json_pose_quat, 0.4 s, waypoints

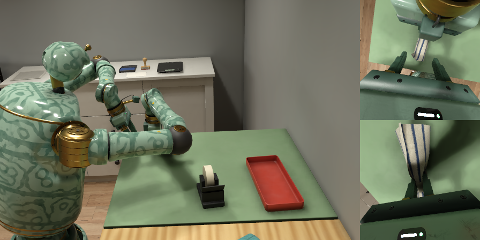R 498 -11 18, 0 -1 -100, -51 -86 0, 15. L 422 35 73, 35 -19 -92, -51 -86 -1, 66. Base. Camera -72 -1230 738, 45 80 -41, 86 -51 -5
{"right": {"position": [0.498, -0.011, 0.018], "rotation": [0.002, 0.964, -0.264, 0.001], "gripper": 0.015}, "left": {"position": [0.422, 0.035, 0.073], "rotation": [0.048, 0.944, -0.258, 0.198], "gripper": 0.066}, "base": [0.000, 0.000, 0.000]}

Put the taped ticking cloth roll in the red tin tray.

{"right": {"position": [0.500, -0.015, 0.079], "rotation": [0.003, 0.967, -0.256, 0.005], "gripper": 0.010}, "left": {"position": [0.419, 0.088, 0.167], "rotation": [0.023, 0.959, -0.262, 0.105]}}
